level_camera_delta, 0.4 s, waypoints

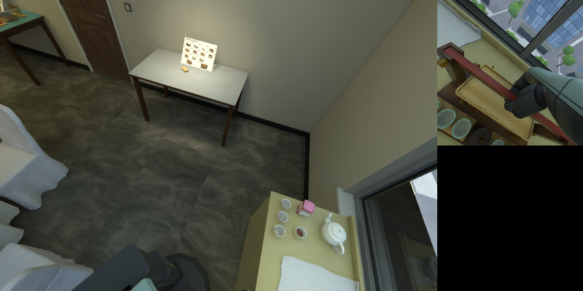R 501 1137 -533, -24 97 8, 93 25 -28, 0, tips 20 53 147, 26 68 150, 5 60 148, -16 66 145. Base. Camera 1303, 8 80 59, 99 -10 0

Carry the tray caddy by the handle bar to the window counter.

R499502501500500501500t500499500i500502500m500502500r500503500 B500500500
